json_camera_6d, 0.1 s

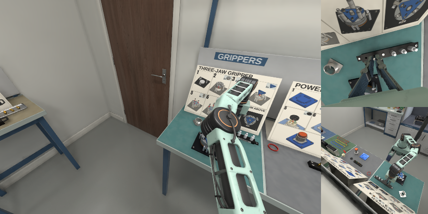R 427 114 764, 1 81 59, 86 29 -41, 8. Base. Camera 605, 0 -81 -59
{"arm": {"position": [0.427, 0.114, 0.764], "rotation": [0.502, -0.517, 0.693, 0.865, 0.287, -0.412], "gripper": 0.008}, "base": [0.000, 0.000, 0.000]}

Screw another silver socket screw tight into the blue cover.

{"arm": {"position": [0.420, 0.118, 0.756], "rotation": [0.487, -0.522, 0.700, 0.873, 0.279, -0.399], "gripper": 0.000}, "base": [0.000, 0.000, 0.000]}
